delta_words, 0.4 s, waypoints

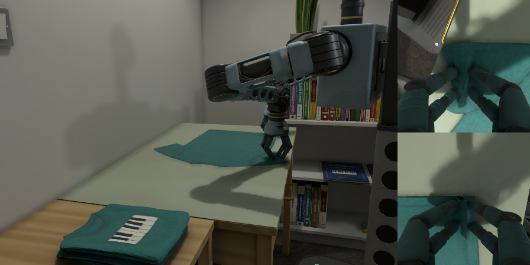R 328 397 1507, 0 100 0, 92 0 -39, 14, tips 19 -15 131, 19 15 131, -19 15 131, -19 -16 131. L 272 397 1184, 0 100 0, -99 0 -14, 18, tips 19 17 131, 19 -17 131, -19 -16 131, -19 16 131. Base. Camera 413, -1 25 97, 100 3 0

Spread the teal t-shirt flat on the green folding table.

R left 5 down 2 away 2 tipaway 0 close 14t500508500i500492500m500492500r500507500 L left 7 down 1 near 1 tipaway 0 close 12t500493500i500506500m500506500r500492500 B500500500
